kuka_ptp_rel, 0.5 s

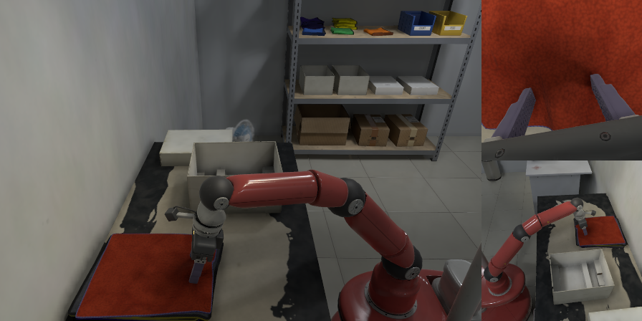R joints -14 34 8 47 -8 83 13, 673 188 784, 28 4 -96, 12 -99 0, 71. Torso joints 177. Camera 541 810 1453, 2 -86 -51, -100 -2 -1

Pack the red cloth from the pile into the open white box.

PTP_REL {A1 -0.13, A2 -2.49, A3 0.04, A4 3.89, A5 0.11, A6 -1.33, A7 0.57}
